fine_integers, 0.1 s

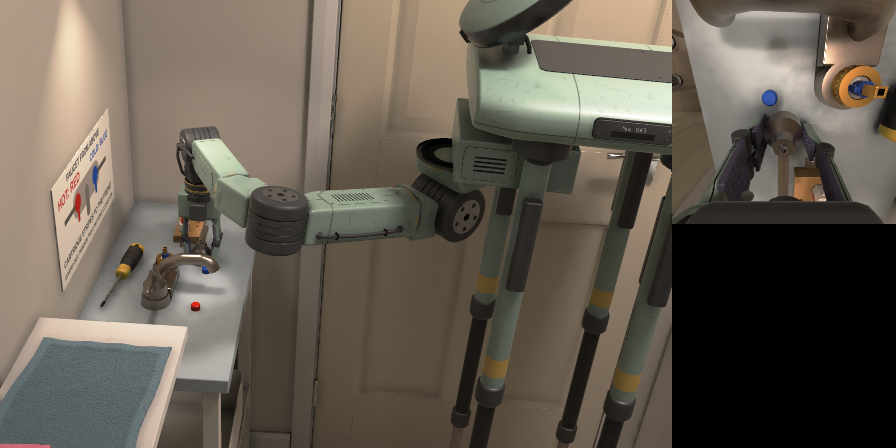R 710 -80 22, 1 0 -100, 100 9 1, 44. Camera 331 1394 954, 6 -87 -49, -99 -10 6
70950,-7975,2194,21183,23137,52,4373

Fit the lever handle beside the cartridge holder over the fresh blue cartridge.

71015,-7890,6094,21183,23130,55,3269
